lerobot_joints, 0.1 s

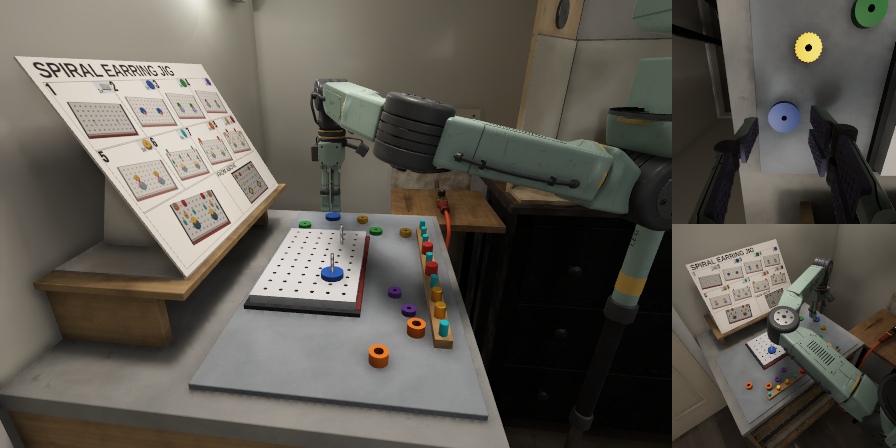R joints -16 103 87 84 77 94 111, 735 -258 56, 0 0 -100, -1 100 0, 52. Torso joints 619. Base. Camera 601 588 345, 14 -91 -38, -99 -14 -1
{"j1.pos": -16.0, "j2.pos": 103.0, "j3.pos": 87.5, "j4.pos": 83.8, "j5.pos": 77.2, "j6.pos": 94.1, "j7.pos": 111.0, "grip.pos": 44, "t1.pos": 618.8, "forward.pos": 0.0, "left.pos": 0.0, "turn_left.pos": 0.0}

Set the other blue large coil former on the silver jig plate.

{"j1.pos": -16.2, "j2.pos": 102.7, "j3.pos": 87.7, "j4.pos": 84.2, "j5.pos": 77.6, "j6.pos": 93.5, "j7.pos": 110.9, "grip.pos": 44, "t1.pos": 618.8, "forward.pos": -0.1, "left.pos": 0.2, "turn_left.pos": 0.0}
